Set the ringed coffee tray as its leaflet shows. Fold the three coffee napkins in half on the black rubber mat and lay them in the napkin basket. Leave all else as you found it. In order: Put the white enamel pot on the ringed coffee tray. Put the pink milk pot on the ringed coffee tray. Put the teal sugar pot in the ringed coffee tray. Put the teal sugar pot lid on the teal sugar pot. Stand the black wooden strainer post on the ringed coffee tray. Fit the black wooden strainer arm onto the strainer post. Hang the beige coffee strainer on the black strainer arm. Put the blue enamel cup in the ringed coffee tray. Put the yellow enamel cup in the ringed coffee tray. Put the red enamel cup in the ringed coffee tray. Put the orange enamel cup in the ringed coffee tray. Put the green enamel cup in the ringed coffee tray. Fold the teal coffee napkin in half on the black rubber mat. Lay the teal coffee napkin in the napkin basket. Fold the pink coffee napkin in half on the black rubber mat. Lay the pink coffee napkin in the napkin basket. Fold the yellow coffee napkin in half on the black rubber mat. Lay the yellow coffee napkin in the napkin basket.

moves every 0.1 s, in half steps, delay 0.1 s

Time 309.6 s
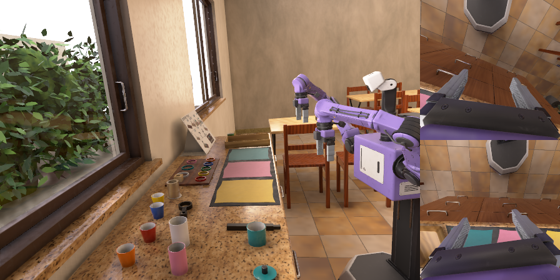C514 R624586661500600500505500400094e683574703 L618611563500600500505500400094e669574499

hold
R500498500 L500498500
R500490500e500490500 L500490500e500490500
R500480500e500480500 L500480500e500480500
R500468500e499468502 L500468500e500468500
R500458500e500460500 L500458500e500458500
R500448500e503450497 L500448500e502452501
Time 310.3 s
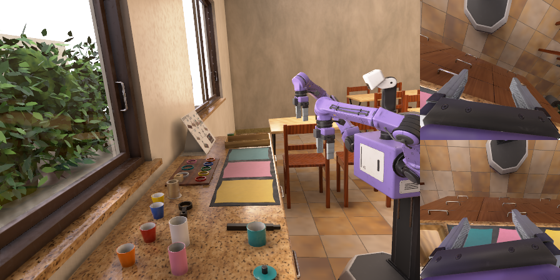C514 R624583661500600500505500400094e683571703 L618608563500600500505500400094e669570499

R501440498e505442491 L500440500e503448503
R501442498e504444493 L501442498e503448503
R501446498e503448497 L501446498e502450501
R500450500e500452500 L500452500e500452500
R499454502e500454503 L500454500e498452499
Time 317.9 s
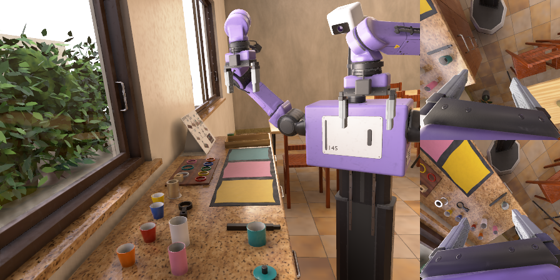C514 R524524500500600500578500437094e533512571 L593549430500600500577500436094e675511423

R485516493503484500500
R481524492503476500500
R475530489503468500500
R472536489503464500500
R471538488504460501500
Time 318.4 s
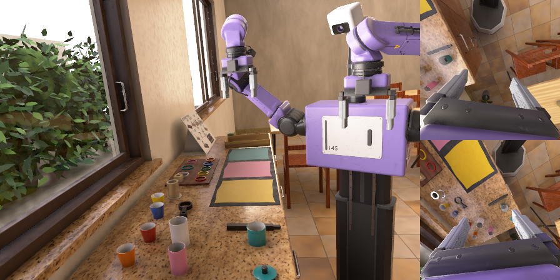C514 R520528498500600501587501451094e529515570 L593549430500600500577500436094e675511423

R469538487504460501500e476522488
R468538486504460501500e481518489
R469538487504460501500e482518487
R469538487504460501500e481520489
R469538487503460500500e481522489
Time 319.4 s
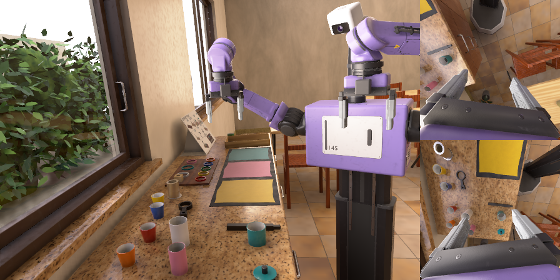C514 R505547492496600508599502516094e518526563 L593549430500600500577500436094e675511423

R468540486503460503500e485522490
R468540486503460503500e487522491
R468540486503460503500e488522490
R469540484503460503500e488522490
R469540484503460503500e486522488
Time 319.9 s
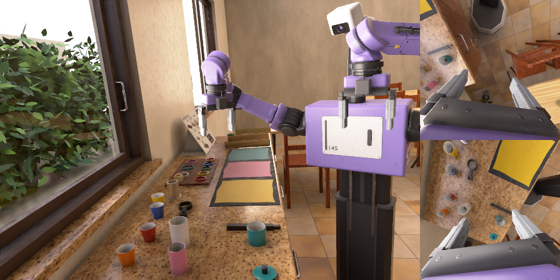C514 R498556488492599509588503547094e515531561 L593549430500600500577500436094e675511423

R469540484503460503500e487522491
R467540483502460504500e487526491
R467542483502460504500e485532490
R467542483503460505500e483536489
R469542481503460505500
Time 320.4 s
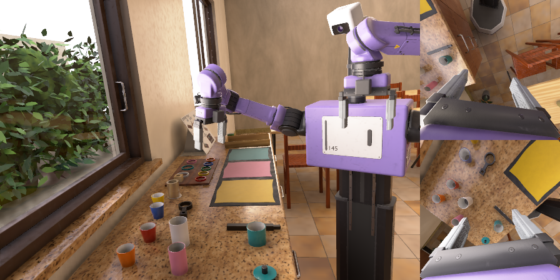C514 R490566484487599509569503572094e512537558 L593549430500600500577500436094e675511423

R469542481502460504500
R469542481500460506500
R469542481500460506500
R467542480500460506500
R467542480500460506500
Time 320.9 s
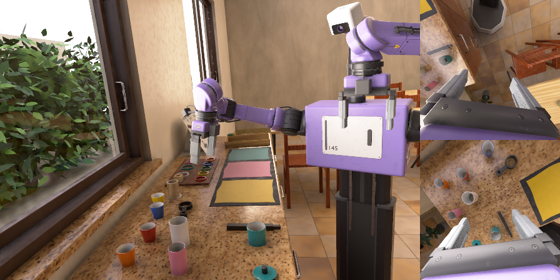C514 R483575480481598505543504590094e509545556 L593549430500600500577500436094e675511423

R467542480502460507500
R469542478502460507500e493538496
R469544478500460506500e493540496
R470544477499460507500
R469544478499460507500
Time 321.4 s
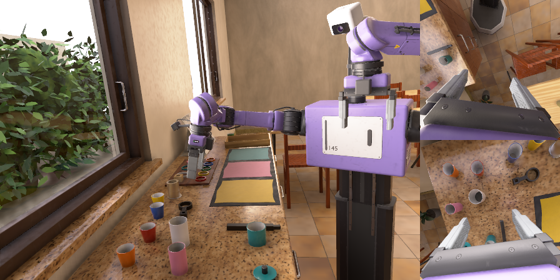C514 R475585475476597499512504599094e507553555 L593549430500600500577500436094e675511423

R469544478499460507500
R471542478499460507500
R471542478499460507500
R470542477499460507500
R470544477500460506500
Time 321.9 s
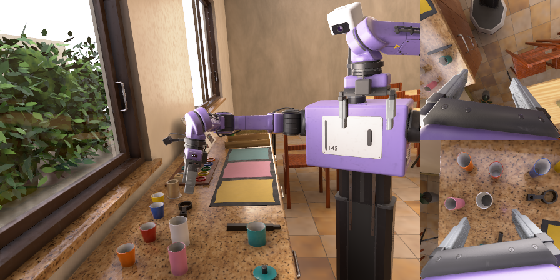C514 R468595470473596491480503598094e507559554 L593549430500600500577500436094e675511423

R470544477500460506500e498530493
R473544477499460507500
R473540479499462507500
R476536479499466507500
R479528485500472506500
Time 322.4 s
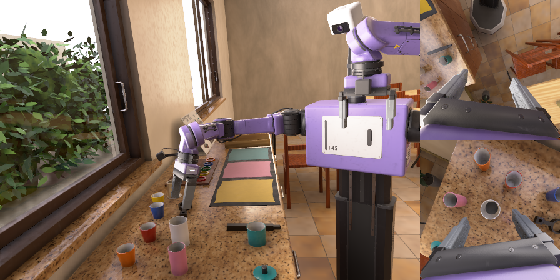C514 R462604465472595484453501588094e506564552 L593549430500600500577500436094e675511423

R485524487499478504500
R489516491500484503500
R495510493499490502500
R497504497
hold
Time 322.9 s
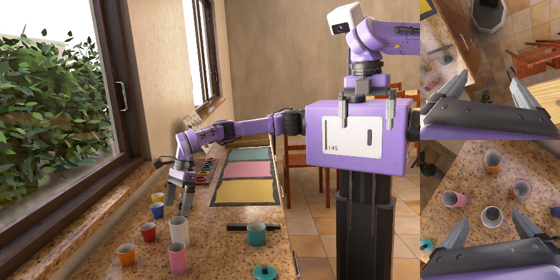C514 R459609463472594480441500581094e506566551 L593549430500600500577500436094e675511423

R500500500500500500500
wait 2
R500506500
R498512499
R494526498
R493540496
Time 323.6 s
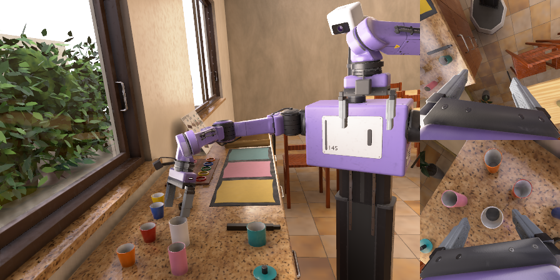C514 R459610463472594480441500581094e506567551 L593549430500600500577500436094e675511423

R491554498e501526493
R491564498e501526493
R496562499e501524496
R498558499
R500548500
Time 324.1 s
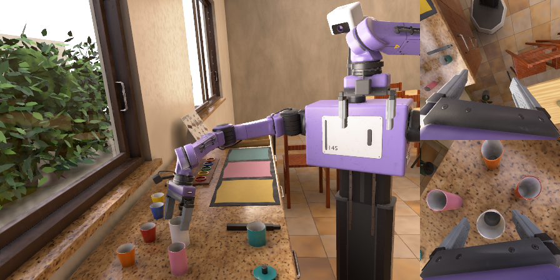C514 R457623462473594480441500581094e507572550 L593549430500600500577500436094e675511423

R500538500
R502526501
R500516500
hold
hold
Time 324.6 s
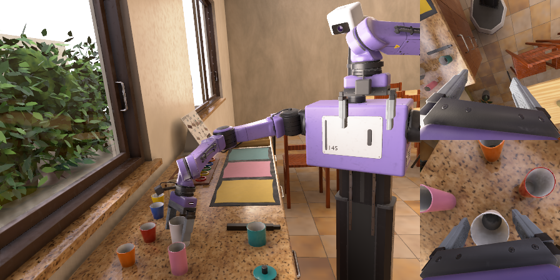C514 R457630462472594480441500581094e507573549 L593549430500600500577500436094e675511423

hold
R502500501500500500494
hold
R500500500500500500494
hold
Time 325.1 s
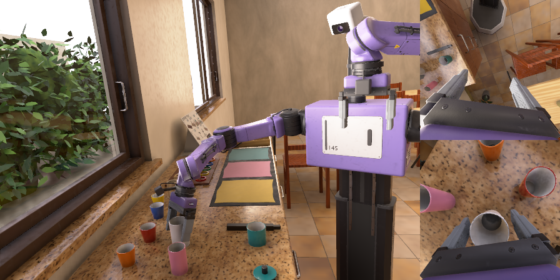C514 R457630462472594480441500581082e507573550 L593549430500600500577500436094e675511423

R501500498500500500494
hold
R502500501500500500494
hold
R500498500500500500494
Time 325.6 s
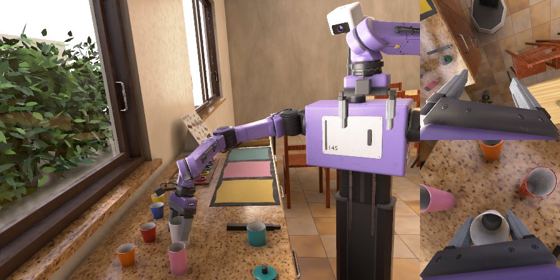C514 R457631462472594480441500581070e507573550 L593549430500600500577500436094e675511423

hold
R500500500500500500494
R500500500
hold
R500500500500500500494
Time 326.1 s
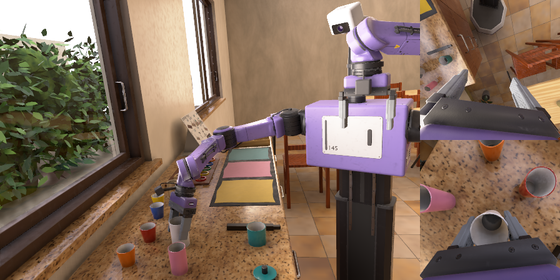C514 R457630462473594480441500581061e507573550 L593549430500600500577500436094e675511423

hold
hold
R500490500
R502476501
R500448500502500501500
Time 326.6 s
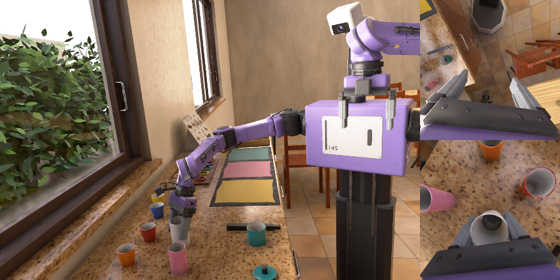C514 R457629462473594479441500581060e507573550 L593549430500600500577500436094e675511423

R500422503502500501504e497478500
R501400508500502500500e498474506
R499392523500504500500
R496404551500510500500
R491424582501516498500
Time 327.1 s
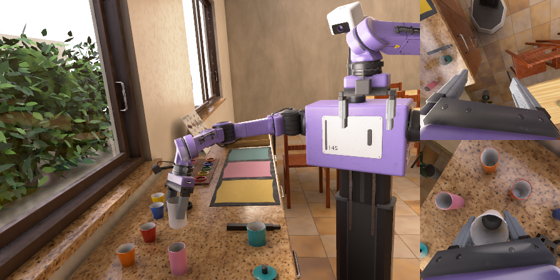C514 R457609466471594480443500582060e506566553 L593549430500600500577500436094e675511423

R487452607501522498500
R485474619501524498500
R486488625500526500500
R487494626500526500500
R487496626501526498500
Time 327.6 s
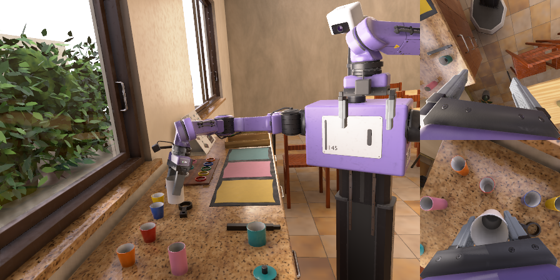C514 R454602492468594486459500591060e510563573 L593549430500600500577500436094e675511423

R488496624501526498500
R488498624501526498500
R491500627500526500500
R494500627500526500500
R497500626500526500500
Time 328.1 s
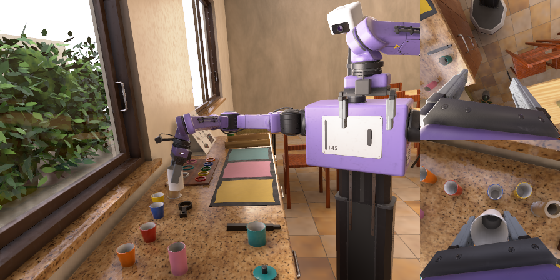C514 R451601520466594492478500598060e518563592 L593549430500600500577500436094e675511423

R498504625501526498500
R500506626501526498500e553496561 Le499500502
R501508625501526498500
R504508625502526501500
R508510623500526500500
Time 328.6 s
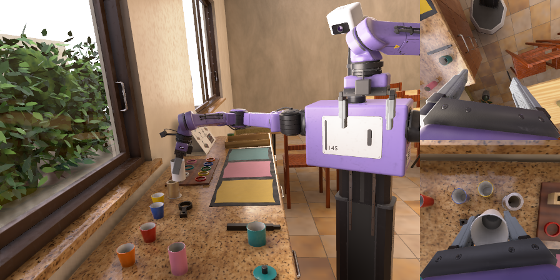C514 R451603549465594500498500600060e531562606 L593549430500600500577500436094e675511423

R510512624500526500500
R514514622501526498500
R514516622501526498500
R515516621500526500500
R517516622500526500500
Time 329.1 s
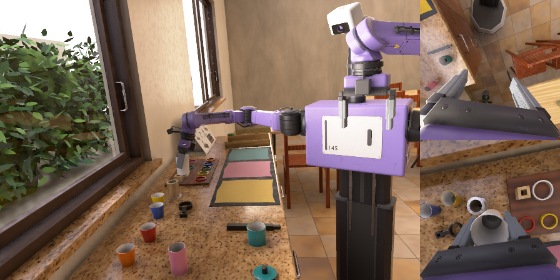C514 R454606577466594506519500598060e544562616 L593549430500600500577500436094e675511423

R518518621502526501500
R518518621502524501500
R516516614500524500500
R515514605500522500500
R512512587500518500500
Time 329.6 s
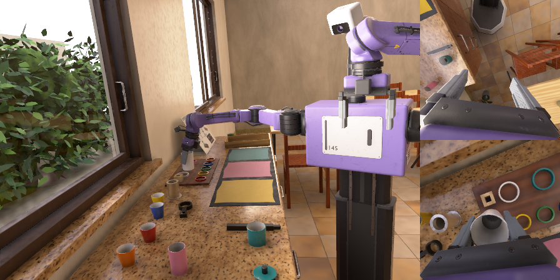C514 R457611604468594513537500593060e555563621 L593549430500600500577500436094e675511423

R511510570500514500500
R509506547501510498500
R505504531501508498500
R504500514
R500500506
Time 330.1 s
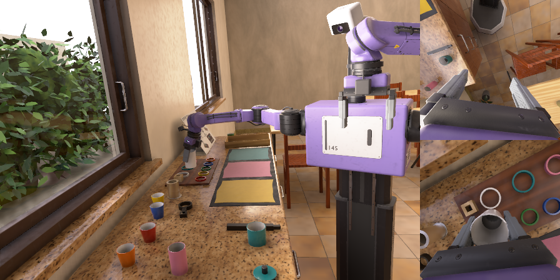C514 R459612615470594516545500590060e558563621 L593549430500600500577500436094e675511423

hold
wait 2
R496498502
R488500505
R476502513
R463506518497500500500
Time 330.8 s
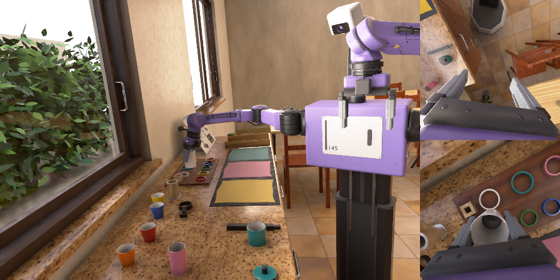C514 R458613616470594516545500590060e556564621 L593549430500600500577500436094e675511423

R451510527496500499500
R444514528497500497500
R451524527498500499500
R463532518498500499500
R480536512
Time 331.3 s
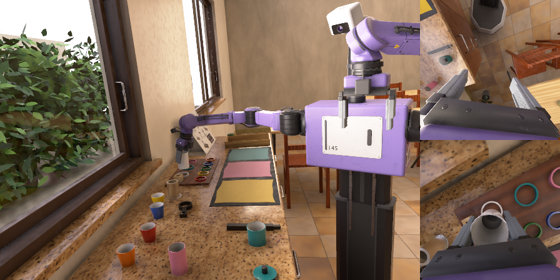C514 R447616621472595513545501589060e546565616 L593549430500600500577500436094e675511423

R493534505
R500526503
R502516501
hold
hold
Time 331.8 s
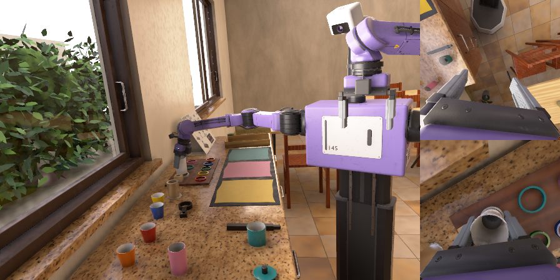C514 R445623622472595513545501590060e544566616 L593549430500600500577500436094e675511423

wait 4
R501498498
hold
hold
hold
R502500501
R502504501
R502506501
R502508501
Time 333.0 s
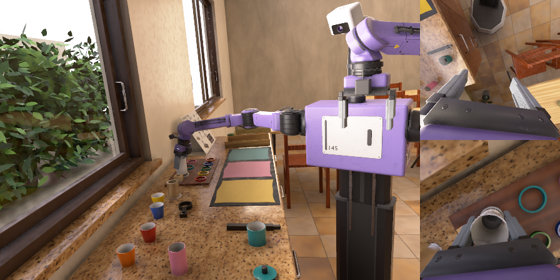C514 R445623622472595513545501590060e545566616 L593549430500600500577500436094e675511423

R503508500
R501508498
R501508498
R500508500
R500508500
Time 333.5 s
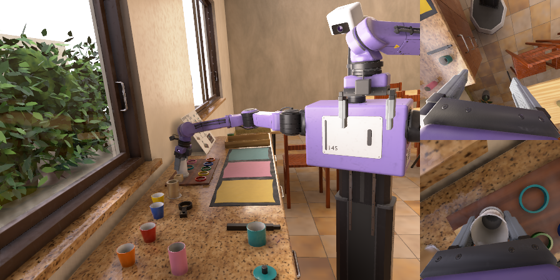C514 R445626622472595513545501590060e545566616 L593549430500600500577500436094e675511423

R500508500
R501508498
R501508498
R500498500
R500498500
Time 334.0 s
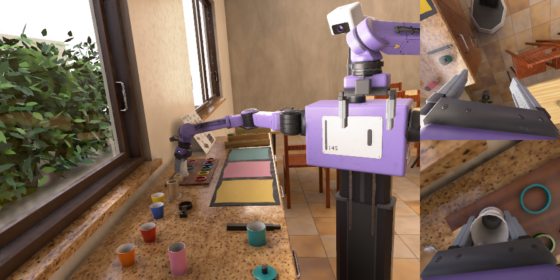C514 R445627622471595513545501590060e544566616 L593549430500600500577500436094e675511423

hold
hold
hold
hold
hold
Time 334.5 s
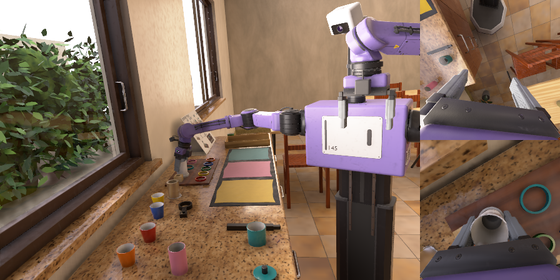C514 R445627622472595513545501590060e544566616 L593549430500600500577500436094e675511423

R500502500
R500506500
R502508501
R503510500
hold
R500508500
